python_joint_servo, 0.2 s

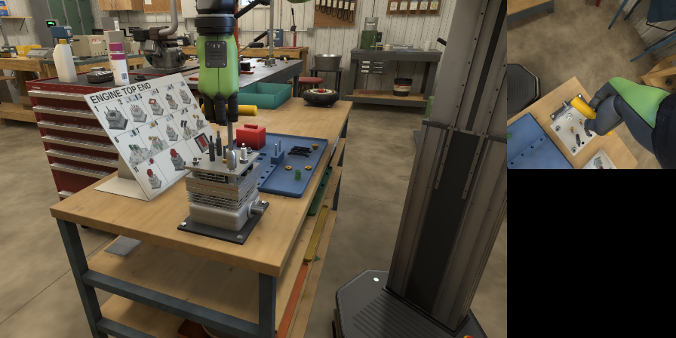R joints 65 -2 24 -89 -50, 639 -167 1093, -38 -46 -80, 50 63 -59, 11, tips 14 33 123, 21 59 125, 3 60 124, -12 59 120. Torso joints 923. Base. Camera 958 321 1240, -55 -72 -42, -79 61 -1
arm.servo_j([1.126, -0.028, 0.423, -1.548, -0.870])
arm.gripper.move(0.011)
arm.move_thumb(0.014, 0.033, 0.123)
arm.move_index(0.021, 0.059, 0.125)
arm.move_middle(0.003, 0.060, 0.124)
arm.move_ring(-0.012, 0.059, 0.120)
torso.move(0.923)
base.move(0.000, 0.000, 0.000)

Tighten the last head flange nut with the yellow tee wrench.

arm.servo_j([1.114, -0.027, 0.443, -1.555, -0.871])
arm.gripper.move(0.000)
arm.move_thumb(0.013, 0.051, 0.118)
arm.move_index(0.021, 0.050, 0.121)
arm.move_middle(0.004, 0.056, 0.123)
arm.move_ring(-0.012, 0.057, 0.119)
